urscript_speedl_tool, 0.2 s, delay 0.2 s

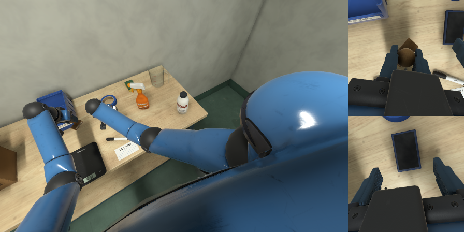R -398 693 491, -19 87 46, 92 0 39, 94. L -553 647 411, -9 91 40, 98 0 22, 29. Camera 807, 0 83 56, 100 0 0

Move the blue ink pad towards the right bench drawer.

speedl(in_tool([-0.052, 0.004, 0.088, 0.00, 0.00, 0.00]), a=5) # right
rq_move(0) # right
speedl(in_tool([-0.041, 0.003, 0.097, 0.00, 0.00, 0.00]), a=5) # left
rq_move(255) # left
